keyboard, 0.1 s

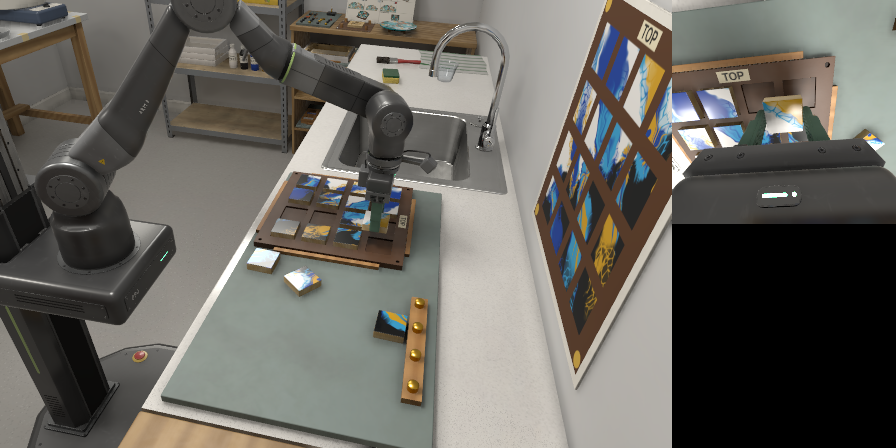R 112 563 821, -1 100 -1, -21 -1 -98, 51. Base. Camera 642, 3 58 82, 100 -5 0

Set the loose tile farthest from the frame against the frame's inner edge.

> d5 f3 w9 q1 x11
